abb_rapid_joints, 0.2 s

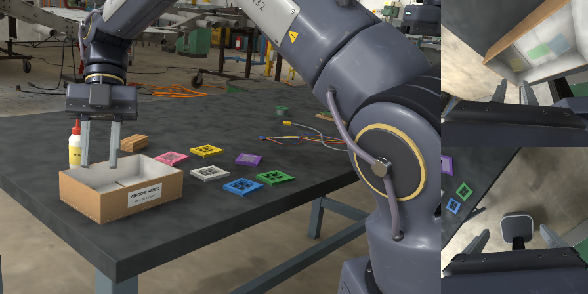R joints -36 34 -2 82 -16 76 40, 446 3 238, 0 0 -100, 0 -100 0, 110. L joints 30 45 -13 60 -24 90 -29, 381 551 82, -52 -3 -85, 4 -100 1, 32. Torso joints 534. Camera -308 419 328, 95 -8 -29, -6 -100 8
T_ROB_R: MoveAbsJ [-36.4,33.8,-2.0,82.3,-15.8,76.1,40.0], vmax, fine, tool0;
T_ROB_R: g_MoveTo 110.0;
T_ROB_L: MoveAbsJ [30.0,45.3,-12.6,60.4,-23.5,89.9,-29.3], vmax, fine, tool0;
T_ROB_L: g_MoveTo 32.2;
Set_torso [533.7];

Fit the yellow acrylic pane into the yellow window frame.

T_ROB_L: MoveAbsJ [31.4,47.8,-13.4,55.3,-19.8,95.1,-24.4], vmax, fine, tool0;
